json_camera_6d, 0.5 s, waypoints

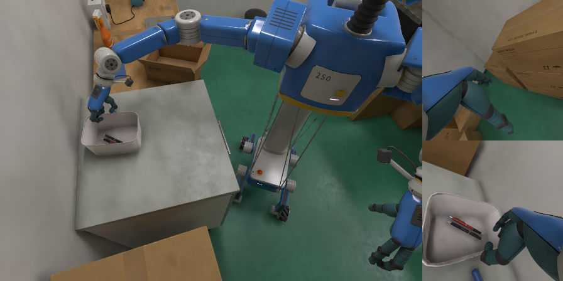R -410 -95 881, -4 51 86, -59 68 -43, 18, tips 17 23 107, 17 70 108, 7 43 74. L 368 208 502, -4 51 86, 30 -81 50, 96, tips 15 12 123, 21 -106 124, 4 -106 125. Base. Camera 1731, 4 -51 -86
{"right": {"position": [-0.410, -0.095, 0.881], "rotation": [0.803, 0.527, -0.278, -0.594, 0.679, -0.432], "gripper": 0.018, "thumb": [0.017, 0.023, 0.107], "index": [0.017, 0.070, 0.108], "middle": [0.007, 0.043, 0.074]}, "left": {"position": [0.368, 0.208, 0.502], "rotation": [-0.954, -0.274, 0.123, 0.298, -0.814, 0.498], "gripper": 0.096, "thumb": [0.015, 0.012, 0.123], "index": [0.021, -0.106, 0.124], "middle": [0.004, -0.106, 0.125]}, "base": [0.000, 0.000, 0.000]}

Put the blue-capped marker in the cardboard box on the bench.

{"right": {"position": [-0.448, -0.171, 0.957], "rotation": [0.555, 0.723, -0.411, -0.831, 0.461, -0.311], "gripper": 0.018, "thumb": [0.017, 0.023, 0.107], "index": [0.017, 0.070, 0.108], "middle": [0.007, 0.043, 0.074]}, "left": {"position": [0.368, 0.208, 0.502], "rotation": [-0.954, -0.273, 0.124, 0.298, -0.814, 0.498], "gripper": 0.096, "thumb": [0.015, 0.012, 0.123], "index": [0.021, -0.106, 0.124], "middle": [0.004, -0.106, 0.125]}, "base": [0.000, 0.000, 0.000]}
